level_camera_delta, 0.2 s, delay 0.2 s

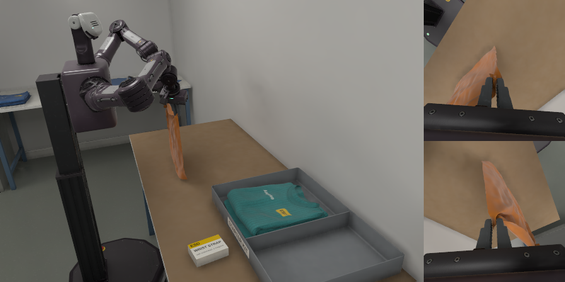R -178 491 1445, 4 91 41, -97 -7 25, 8. L -271 523 1724, 9 100 3, 59 -7 80, 7. Base. Camera 1645, -2 40 92, 100 5 0

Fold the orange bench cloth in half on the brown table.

R521526505500502499496 L521531507500500498501 B500500500
